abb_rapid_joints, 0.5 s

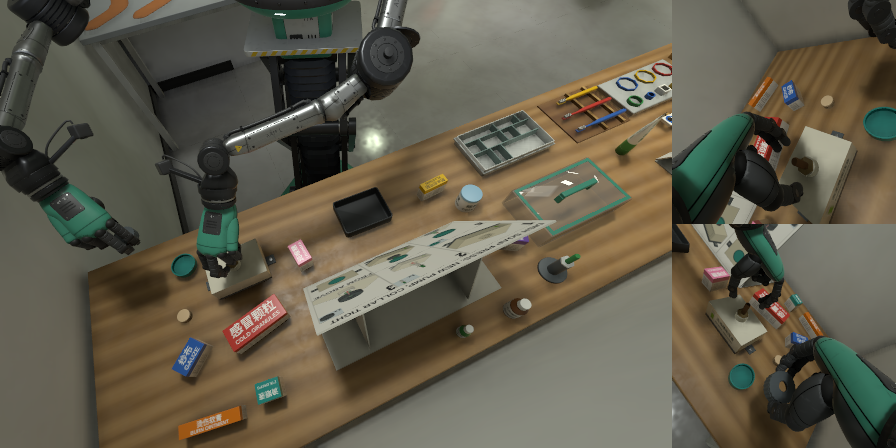R joints 36 65 -40 86 94 -57 -43, 501 -356 972, 0 -1 -100, 69 73 -1, 34, tips 15 22 124, 24 71 125, 6 72 125, -10 43 56, -22 42 51. L joints 60 -6 -80 61 25 -66 63, 523 -158 922, -1 1 -100, -98 19 1, 49, tips 15 -15 124, 24 -79 125, 6 -79 125, -10 -40 66, -22 -39 60. Torso joints 377. Base. Camera 764 99 1517, -46 -4 -89, 0 100 -4
T_ROB_R: MoveAbsJ [35.9,65.1,-39.7,85.5,93.9,-57.3,-43.2], vmax, fine, tool0;
T_ROB_R: g_MoveTo 34.3;
T_ROB_R: Set_thumb [14.9,22.2,124.3];
T_ROB_R: Set_index [23.9,71.3,125.1];
T_ROB_R: Set_middle [6.1,71.7,125.0];
T_ROB_R: Set_ring [-9.9,43.1,56.2];
T_ROB_R: Set_little [-22.0,42.1,51.2];
T_ROB_L: MoveAbsJ [60.4,-6.1,-80.2,60.7,24.8,-66.2,62.6], vmax, fine, tool0;
T_ROB_L: g_MoveTo 49.5;
T_ROB_L: Set_thumb [15.0,-14.5,124.3];
T_ROB_L: Set_index [23.6,-79.2,125.4];
T_ROB_L: Set_middle [6.0,-78.8,125.3];
T_ROB_L: Set_ring [-9.7,-40.2,66.0];
T_ROB_L: Set_little [-21.5,-39.1,59.8];
Set_torso [376.8];
Set_base [0.0,0.0,0.0];

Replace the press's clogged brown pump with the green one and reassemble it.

T_ROB_R: MoveAbsJ [35.9,65.3,-39.7,85.8,94.0,-57.4,-43.0], vmax, fine, tool0;
T_ROB_R: g_MoveTo 19.6;
T_ROB_R: Set_thumb [17.3,44.3,118.3];
T_ROB_R: Set_index [22.2,58.4,122.1];
T_ROB_R: Set_middle [5.6,62.4,122.0];
T_ROB_R: Set_ring [-10.0,43.4,56.0];
T_ROB_R: Set_little [-21.6,42.2,51.3];
T_ROB_L: MoveAbsJ [61.3,-8.8,-84.9,54.8,26.9,-61.9,64.9], vmax, fine, tool0;
T_ROB_L: g_MoveTo 28.6;
T_ROB_L: Set_thumb [15.1,-23.1,124.4];
T_ROB_L: Set_index [23.7,-68.6,125.5];
T_ROB_L: Set_middle [6.0,-68.2,125.4];
T_ROB_L: Set_ring [-10.7,-40.2,66.0];
T_ROB_L: Set_little [-20.5,-39.1,59.8];
